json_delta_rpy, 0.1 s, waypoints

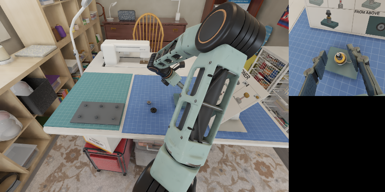R 351 -476 132, -14 -68 -72, -98 20 0, 52. Base. Camera -13 84 615, 60 -45 -66, -60 -80 0

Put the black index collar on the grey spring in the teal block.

{"arm": {"position": {"x": 11.1, "y": 43.0, "z": 8.0}, "rotation": {"roll": -0.1, "pitch": -0.3, "yaw": 0.5}}, "base": {"forward": 0.2, "left": 0.0, "turn_left": 0.0}}
